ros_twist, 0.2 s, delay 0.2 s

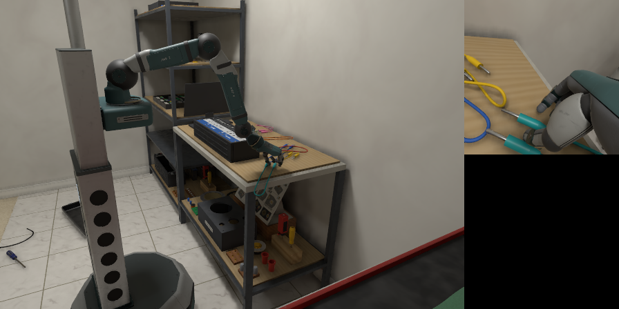R 641 -218 813, 35 23 -91, 62 -78 4, 19, tips 15 23 124, 15 71 126, 6 43 74. Base. Camera -190 -1230 1339, 48 80 -35, 86 -51 0

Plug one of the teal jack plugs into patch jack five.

twist: {linear: {x: 0.003, y: 0.000, z: -0.011}, angular: {x: 0.00, y: 0.00, z: 0.00}}
gripper: {position: 0.020}
thumb: {thumb_x: 0.000, thumb_y: 0.000, thumb_z: 0.000}
index: {index_x: 0.000, index_y: 0.000, index_z: 0.000}
middle: {middle_x: 0.000, middle_y: 0.000, middle_z: 0.000}
cmd_vel: {linear: {x: 0.000, y: 0.000}, angular: {z: 0.00}}
